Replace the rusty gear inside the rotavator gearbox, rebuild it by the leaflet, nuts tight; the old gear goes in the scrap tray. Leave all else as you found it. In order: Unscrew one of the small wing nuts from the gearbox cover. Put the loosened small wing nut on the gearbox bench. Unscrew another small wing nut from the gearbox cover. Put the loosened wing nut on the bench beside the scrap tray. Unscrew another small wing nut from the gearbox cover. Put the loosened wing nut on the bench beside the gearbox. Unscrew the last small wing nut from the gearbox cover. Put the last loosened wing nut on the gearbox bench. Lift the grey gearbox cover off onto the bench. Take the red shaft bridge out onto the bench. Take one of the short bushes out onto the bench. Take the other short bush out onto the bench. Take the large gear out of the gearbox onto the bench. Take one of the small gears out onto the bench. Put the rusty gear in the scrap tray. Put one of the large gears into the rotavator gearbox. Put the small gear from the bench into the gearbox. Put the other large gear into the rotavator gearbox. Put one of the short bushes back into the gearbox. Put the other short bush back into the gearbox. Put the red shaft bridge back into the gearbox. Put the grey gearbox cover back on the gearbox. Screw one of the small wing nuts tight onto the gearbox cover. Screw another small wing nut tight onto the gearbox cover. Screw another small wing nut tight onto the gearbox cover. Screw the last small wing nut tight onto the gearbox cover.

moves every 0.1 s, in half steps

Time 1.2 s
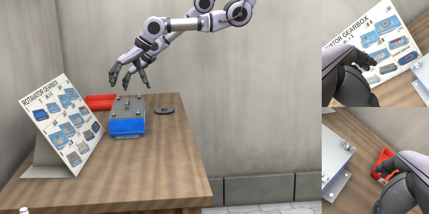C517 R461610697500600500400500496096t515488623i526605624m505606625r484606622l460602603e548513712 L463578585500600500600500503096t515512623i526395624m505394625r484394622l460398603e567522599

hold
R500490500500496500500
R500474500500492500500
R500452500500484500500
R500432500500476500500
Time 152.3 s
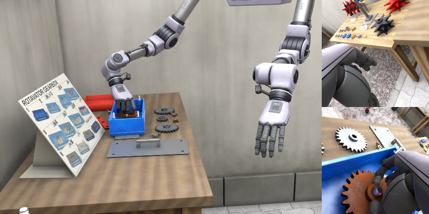C517 R454626637500600500552500415013t513526609i522564610m505545563r488543556l472540551e501550697 L573616509500600500555500583096t515512623i526395624m505394625r484394622l460398603e621560601

R498480499
hold
hold
hold
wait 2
R497496498t507522489
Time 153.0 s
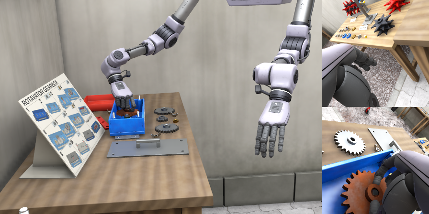C517 R454624637500600500552500415013t513526609i522564610m505545563r488543556l472540551e501550698 L573616509500600500555500583096t515512623i526395624m505394625r484394622l460398603e621560601

hold
hold
hold
R498478499
R499460502
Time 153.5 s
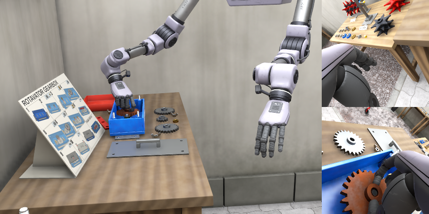C517 R454623637500600500552500415013t514526609i522564610m505545563r488543556l472540551e501550699 L573616509500600500555500583096t515512623i526395624m505394625r484394622l460398603e621560601

R492450512500506500500
R485448526500512500500
R470452557500524500500
R456458583500538500500
R451470594500548500500
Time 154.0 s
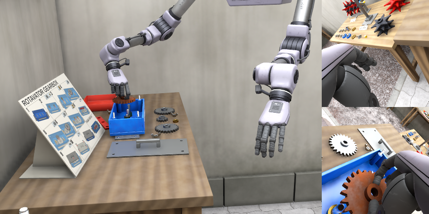C517 R448610648500600500537500407013t514526609i522564610m505545563r488543556l472540551e496540718 L573616509500600500555500583096t515512623i526395624m505394625r484394622l460398603e621560601

R453478591500556500500
R453488587500572500500
R453492587500582500500
R461494575500574500500
R470496557500556500500
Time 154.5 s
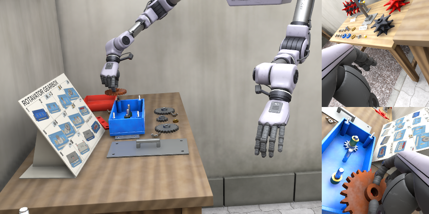C517 R436607671500600500475500403013t514526609i522564610m505545563r488543556l472540551e492517740 L572616510500600500555500583096t515512623i526395624m505394625r484394622l460398603e621560601

R473498549499548502500
R472498551501546503500
R473498549502544501500
R474500548500546500500
R474504548500546500500
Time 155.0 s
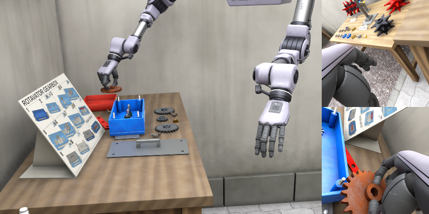C517 R429607683500600500437500423013t514526609i522564610m505545563r488543556l472540551e494511746 L573616509500600500555500583096t515512623i526395624m505394625r484394622l460398603e621560601

R472506551500546500500
R462514566499552502500
R455524585501558503500
R451538594500550500500
R447548597500540500500
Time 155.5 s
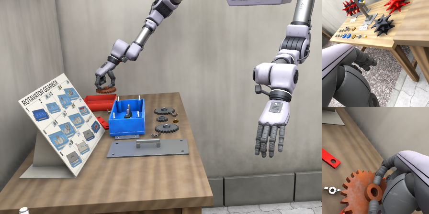C517 R420613702500600500409500458013t514526609i522564610m505545563r488543556l472540551e500519747 L573616509500600500555500583096t515512623i526395624m505394625r484394622l460398603e621560601

R450552589500532500500
R461548575502528501500
R471538555502522501500
R482522531500512500500
R487508516500506500500
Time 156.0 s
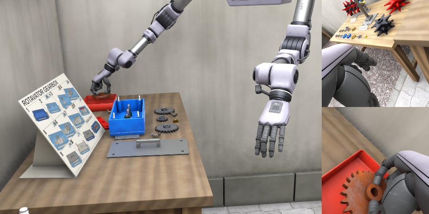C517 R411625720500600499402500479013t514526609i522564610m505545563r488543556l472540551e502532738 L573616509500600500555500583096t515512623i526395624m505394625r484394622l460398603e621560601

hold
hold
hold
R499514502
R497532501
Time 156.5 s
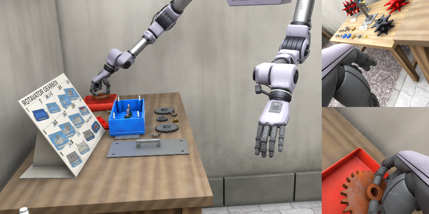C517 R410626721500600500402500480013t514526609i522564610m505545563r488543556l472540551e502534736 L572616509500600500555500583096t515512623i526395624m505394625r484394622l460398603e621560601

R498544499
R497544501
R497534501
R497520501
R497508501
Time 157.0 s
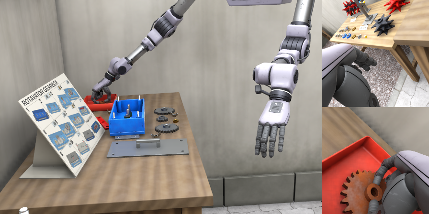C517 R411636720500600500402500480013t514526609i522564610m505545563r488543556l472540551e500541724 L573616509500600500555500583096t515512623i526395624m505394625r484394622l460398603e621560601

hold
hold
hold
hold
R497500501t503512495i499488494
Rt500501500i500499500
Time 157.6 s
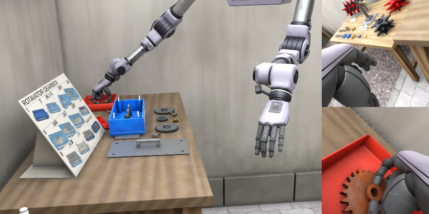C517 R410637720500600500402500480013t514526609i522564610m505545563r488543556l472540551e500541723 L573616509500600500555500583096t515512623i526395624m505394625r484394622l460398603e621560601

Rt500499500i500501500
hold
Rt500499500i500501500
Ri500501500
Rt500495499i500505499m500500501
Rt501492500i501508499m500499505r500498505l500499504
Rt502494499i501506499m500498507r500497506l501497505
